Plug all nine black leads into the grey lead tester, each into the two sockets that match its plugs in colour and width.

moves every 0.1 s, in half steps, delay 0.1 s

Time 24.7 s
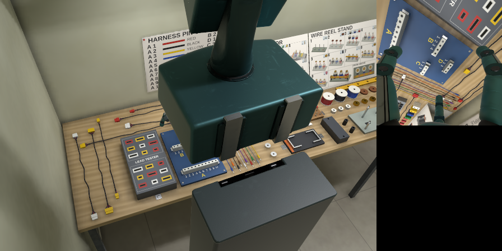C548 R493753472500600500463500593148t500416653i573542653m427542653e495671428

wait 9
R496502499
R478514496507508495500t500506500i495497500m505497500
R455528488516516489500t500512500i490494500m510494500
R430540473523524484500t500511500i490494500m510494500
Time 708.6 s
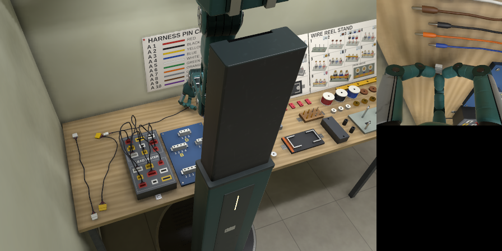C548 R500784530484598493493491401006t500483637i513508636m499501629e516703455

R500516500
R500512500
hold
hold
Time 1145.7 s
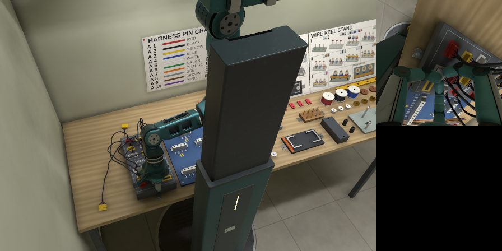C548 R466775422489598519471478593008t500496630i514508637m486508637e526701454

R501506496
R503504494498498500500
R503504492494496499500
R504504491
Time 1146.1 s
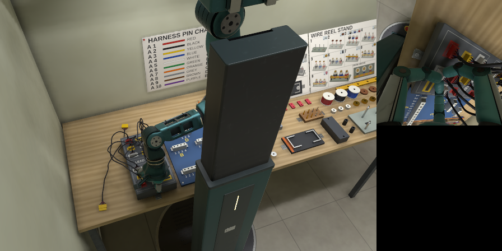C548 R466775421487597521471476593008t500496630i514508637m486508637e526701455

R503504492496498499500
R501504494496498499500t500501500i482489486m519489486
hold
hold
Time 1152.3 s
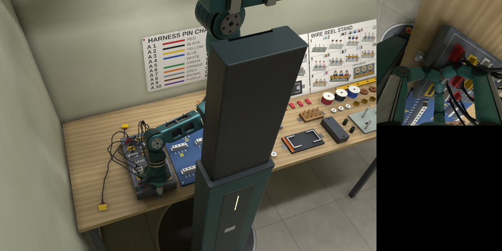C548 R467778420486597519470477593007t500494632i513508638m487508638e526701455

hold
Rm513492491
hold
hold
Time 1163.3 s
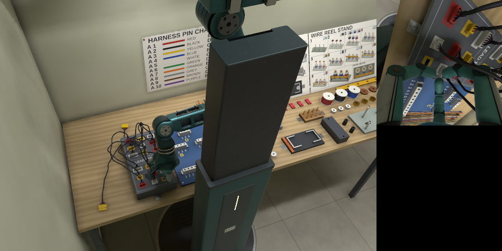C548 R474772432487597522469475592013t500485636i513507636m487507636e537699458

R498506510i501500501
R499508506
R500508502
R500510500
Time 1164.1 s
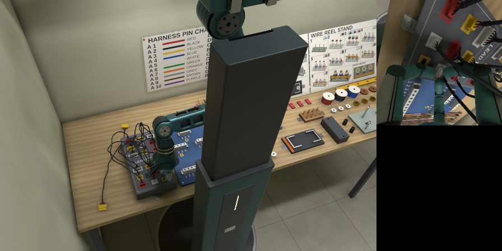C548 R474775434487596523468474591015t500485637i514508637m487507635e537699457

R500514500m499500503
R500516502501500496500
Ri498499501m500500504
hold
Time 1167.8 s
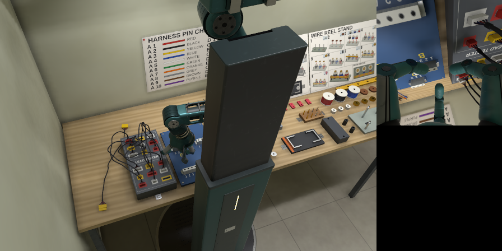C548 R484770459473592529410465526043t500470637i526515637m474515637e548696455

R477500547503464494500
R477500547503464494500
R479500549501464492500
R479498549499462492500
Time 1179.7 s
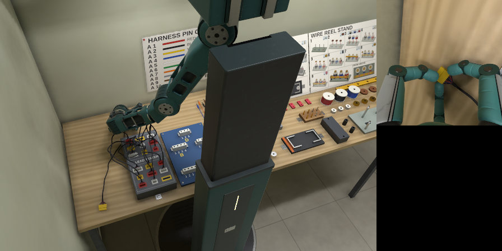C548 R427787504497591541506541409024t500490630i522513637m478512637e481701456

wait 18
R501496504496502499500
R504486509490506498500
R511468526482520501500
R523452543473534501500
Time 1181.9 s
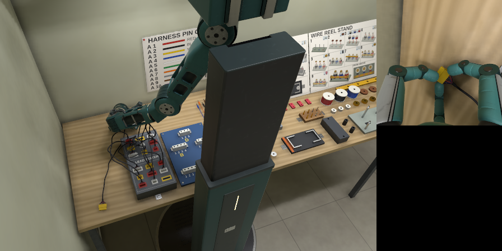C548 R427786505499593538504538407024t500490630i522513637m479512637e482702457

R542460548475542502500
R558476549483548503500
R567488545494548501500
R572494542498546500500
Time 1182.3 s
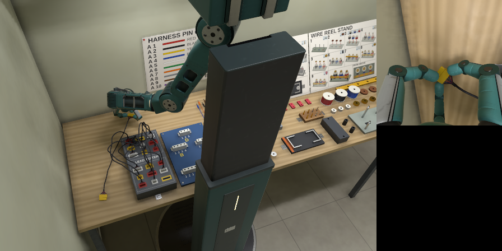C548 R436779514505598521475521406024t500490630i522513637m479512637e486703462

R574498538500542498500
R577498536500538500500
R577500532500534500500
R577500532500530498500
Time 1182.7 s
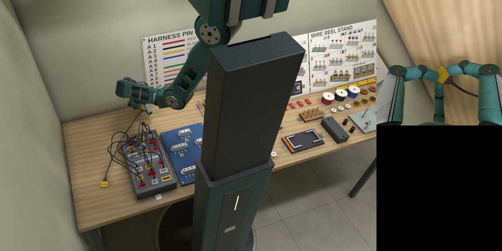C548 R452778522511598517446520418024t500490630i522513637m479512637e490704466

R577500532502526498500
R580500531502524498500
R580500529500522498500
R580500529500520498500
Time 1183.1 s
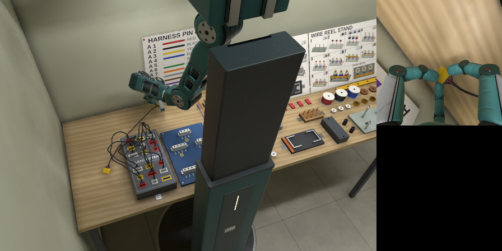C548 R470778529514598515431521431024t500490630i522513637m479512637e497705468

R578498531500516500500
R576498528500514500500
R563500524500512498500
R544498516500508498500
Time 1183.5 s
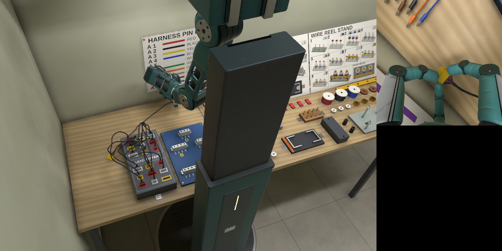C548 R487778535516598512422520441024t500490630i522513637m479512637e503707468

R521498508
R506500501502502500500
hold
R500500500
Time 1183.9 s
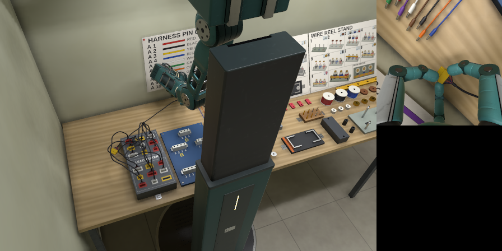C548 R493777538517598512420520444024t500490630i522513637m479512637e505707468

hold
hold
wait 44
R500498500
R500488500e500488502
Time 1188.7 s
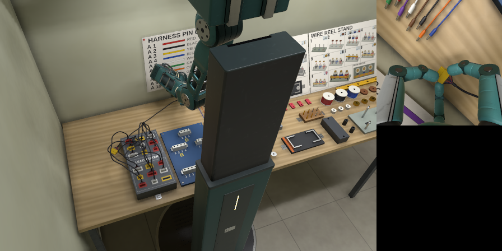C548 R493777538517598512420521444024t500490630i522513637m479512637e505707468

R500474500e498472502
R500464500e498462502
R500468500e500464502
R500480500e500478502
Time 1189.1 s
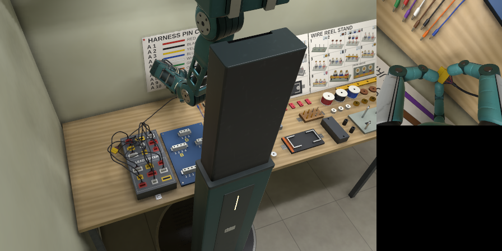C548 R493771538517598512420521444024t500490630i522513637m479512637e505702468

hold
hold
hold
hold
hold
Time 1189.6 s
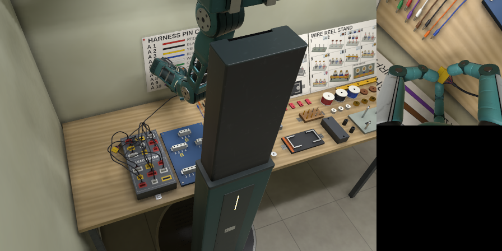C548 R493770538517598512420521444024t500490630i522513637m479512637e505699469

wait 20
R516496503500502498500
R533492506500504498500
R555484512500510500500
R572470517500512500500
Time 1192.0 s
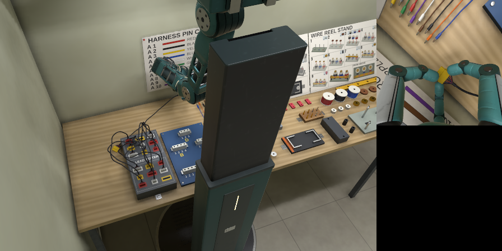C548 R496769538518598512419521445024t500490630i522513637m479512637e506699468

R570452515500512498500
R559436511501512496500
R543424510503510494500
R531418510503506494500
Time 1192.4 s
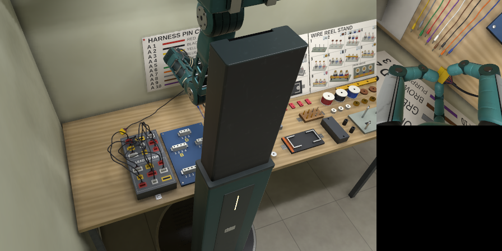C548 R511759541519598510415522453024t500490630i522513637m479512637e510700467

R523414510503504492500
R519414510504504491500
R520414504501504492500
R524418492500506498500
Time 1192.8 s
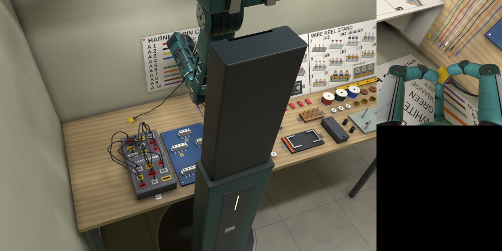C548 R516741543525596512414528457024t500490630i522513637m479512637e510700468

R530434471496510509500
R533460453491514517500
R522514455490512519500
R506562467492508519500
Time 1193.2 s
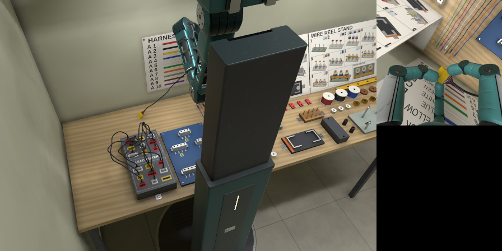C548 R522727538520598508410521463024t500490630i522513637m479512637e512700468

R493584474493506517500
R482586476495504515500
R475580471495504515500
R468572466494506519500
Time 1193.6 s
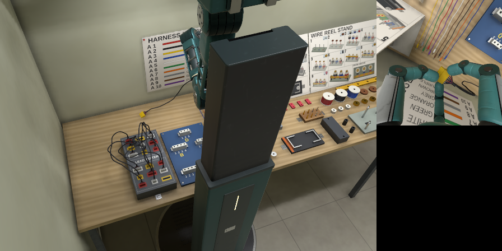C548 R521743531507600502406508466024t500490630i522513637m479512637e515701461

R454562463494506519500
R444550461494506519500
R449534470495506515500
R461522479496506509500
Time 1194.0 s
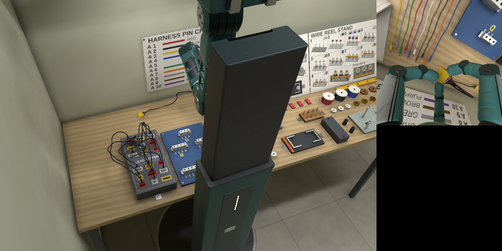C548 R511756523493600498405493470024t500490630i522513637m479512637e516702455

R479512490
hold
R500500500
hold
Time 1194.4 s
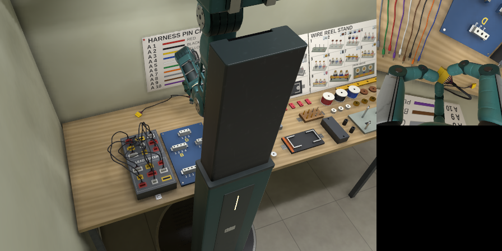C548 R506760520489599497404489473024t500490630i522513637m479512637e516702454

hold
hold
hold
hold
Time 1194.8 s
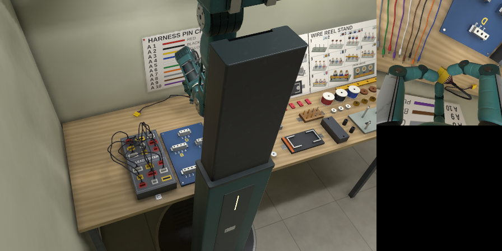C548 R506759520489599497404489473024t500490630i522513637m479512637e516702454

hold
hold
hold
hold
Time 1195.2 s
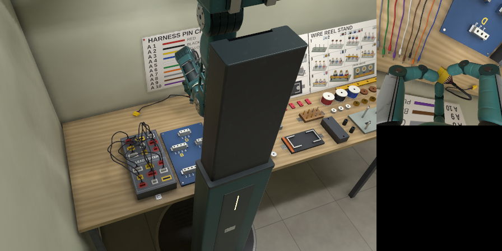C548 R506759520489599497404489473024t500490630i522513637m479512637e516702454

hold
hold
hold
hold
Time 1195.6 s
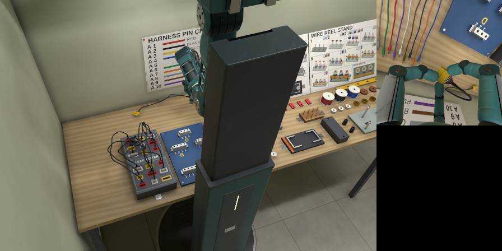C548 R506759520489599497404489473024t500490630i522513637m479512637e516702454

hold
hold
hold
hold
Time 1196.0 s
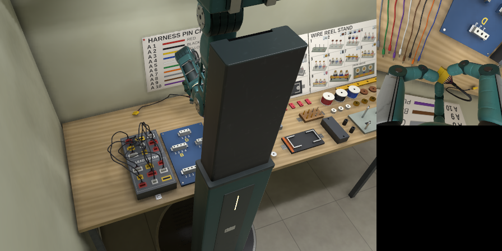C548 R506759520489599497404489473024t500490630i522513637m479512637e516702454

hold
hold
hold
hold
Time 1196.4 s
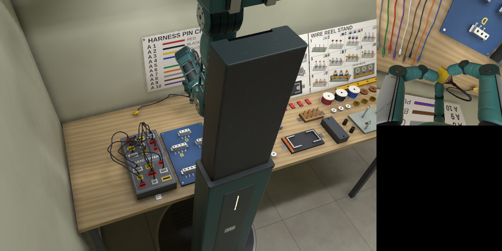C548 R506759520489599497404489473024t500490630i522513637m479512637e516702454

hold
hold
hold
hold
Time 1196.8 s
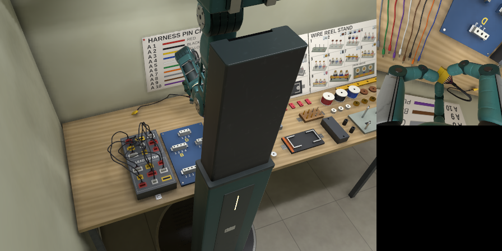C548 R506759520489599497404489473024t500490630i522513637m479512637e516702454

hold
hold
hold
hold
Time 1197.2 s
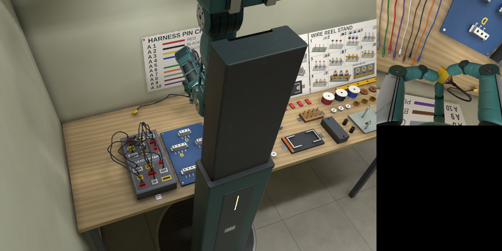C548 R506759520489599497404489473024t500490630i522513637m479512637e516702454

hold
hold
hold
hold
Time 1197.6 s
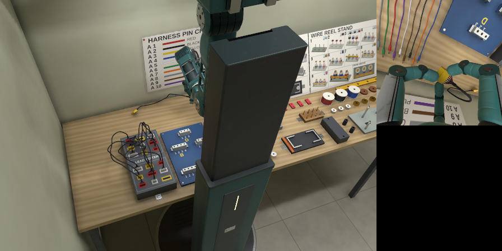C548 R506759520489599497404489473024t500490630i522513637m479512637e516702454

hold
hold
hold
hold
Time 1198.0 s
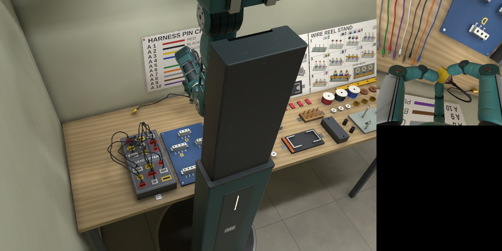C548 R506759520489599497404489473024t500490630i522513637m479512637e516702454

hold
hold
hold
hold
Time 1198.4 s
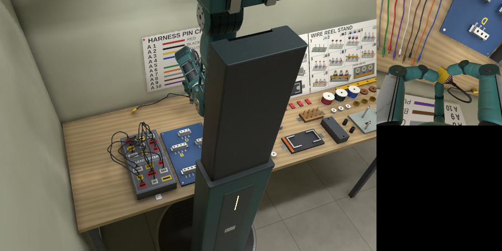C548 R506759520489599497404489473024t500490630i522513637m479512637e516702454

hold
hold
hold
hold
